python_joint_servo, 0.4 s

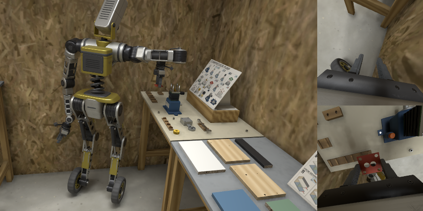R joints 62 107 -72 142 87 -78 -80, 231 -361 948, 0 0 -100, -89 -45 0, 59. L joints 9 18 -121 30 44 -32 23, 19 360 421, -22 40 -89, 83 56 4, 40. Torso joints 425. Base. Camera -1458 -647 1448, 92 15 -36, 20 -97 11
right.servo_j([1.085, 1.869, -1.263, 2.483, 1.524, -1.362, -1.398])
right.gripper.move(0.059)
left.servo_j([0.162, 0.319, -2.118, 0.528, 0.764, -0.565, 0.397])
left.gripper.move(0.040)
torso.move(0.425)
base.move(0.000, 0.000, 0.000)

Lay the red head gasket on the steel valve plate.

right.servo_j([1.252, 2.246, -1.157, 2.406, 1.821, -1.534, -1.844])
right.gripper.move(0.049)
left.servo_j([0.161, 0.318, -2.117, 0.526, 0.765, -0.564, 0.395])
